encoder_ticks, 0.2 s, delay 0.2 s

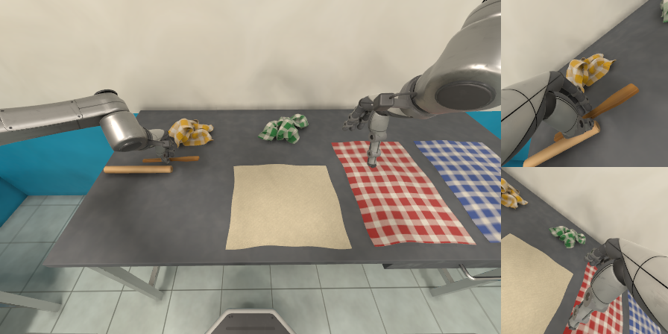R joints 55 74 -23 130 -108 97 -120, 483 -248 1082, 0 0 -100, 100 0 0, 104, tips 9 -10 133, 25 112 135, 7 113 135, -11 113 131. L joints 65 73 -72 107 -128 56 -115, 631 291 882, 4 0 -100, -100 -4 -4, 14, tips 16 -36 134, 25 -66 135, 7 -67 136, -11 -64 131. Torso joints 689. Base. Head 0 48. Camera 134 0 1386, 67 0 -75, 0 -100 0
2672,2891,1788,3532,824,3155,685,104,9,-10,133,25,112,135,7,113,135,-11,113,131,2789,2877,1228,3260,588,2686,735,14,16,-36,134,25,-66,135,7,-67,136,-11,-64,131,689,0,0,2048,2048,2594

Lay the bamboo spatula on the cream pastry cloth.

2671,2892,1789,3532,824,3154,685,104,9,-10,133,25,112,135,7,113,135,-11,113,131,2807,2791,1238,3364,525,2830,863,0,16,-43,132,24,-62,134,6,-62,134,-11,-63,130,690,0,0,2048,2047,2594
